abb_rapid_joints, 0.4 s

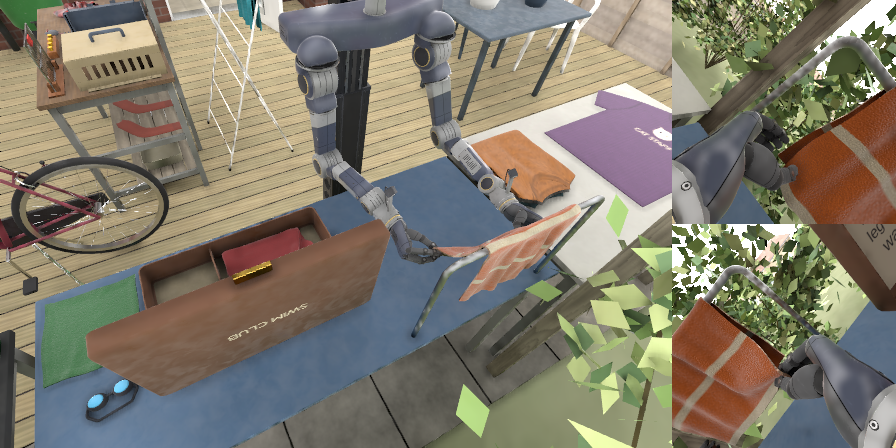R joints -7 15 3 87 17 -19 74, 656 -117 990, 69 72 -7, 71 -70 -8, 0, tips 15 41 125, 21 52 126, 4 50 125, -12 47 122, -28 49 110. L joints 17 31 -27 62 49 0 54, 738 157 980, 72 -69 0, -69 -72 0, 36, tips 15 -21 124, 21 -72 126, 4 -72 126, -13 -73 122, -28 -75 109. Torso joints 595. Base. Camera 1014 -620 1806, -54 29 -79, 44 90 2
T_ROB_R: MoveAbsJ [-6.5,15.2,3.2,86.5,16.7,-18.6,73.8], vmax, fine, tool0;
T_ROB_R: g_MoveTo 0.0;
T_ROB_R: Set_thumb [15.3,41.3,124.6];
T_ROB_R: Set_index [21.3,52.2,126.2];
T_ROB_R: Set_middle [4.1,49.7,125.1];
T_ROB_R: Set_ring [-12.4,47.1,121.7];
T_ROB_R: Set_little [-27.8,48.8,109.6];
T_ROB_L: MoveAbsJ [16.5,30.9,-26.9,61.6,49.2,0.4,54.1], vmax, fine, tool0;
T_ROB_L: g_MoveTo 35.7;
T_ROB_L: Set_thumb [14.6,-21.5,124.3];
T_ROB_L: Set_index [20.6,-72.4,125.6];
T_ROB_L: Set_middle [3.8,-72.1,125.5];
T_ROB_L: Set_ring [-12.6,-72.6,121.7];
T_ROB_L: Set_little [-27.5,-75.0,108.8];
Set_torso [595.0];
Set_base [0.0,0.0,0.0];

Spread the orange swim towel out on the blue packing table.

T_ROB_R: MoveAbsJ [-4.3,14.8,1.6,95.3,12.1,-32.1,79.7], vmax, fine, tool0;
T_ROB_R: g_MoveTo 0.3;
T_ROB_R: Set_thumb [21.2,83.6,98.5];
T_ROB_R: Set_index [18.4,25.5,112.3];
T_ROB_R: Set_middle [5.0,38.7,118.8];
T_ROB_R: Set_ring [-12.4,47.6,121.6];
T_ROB_R: Set_little [-27.7,48.8,109.5];
T_ROB_L: MoveAbsJ [16.6,30.9,-27.0,61.6,49.3,0.4,54.1], vmax, fine, tool0;
T_ROB_L: g_MoveTo 35.3;
T_ROB_L: Set_thumb [14.7,-21.5,124.9];
T_ROB_L: Set_index [20.6,-72.5,125.6];
T_ROB_L: Set_middle [3.8,-72.2,125.6];
T_ROB_L: Set_ring [-12.6,-72.5,121.8];
T_ROB_L: Set_little [-27.5,-74.9,108.8];
Set_base [-0.1,-0.1,0.0];
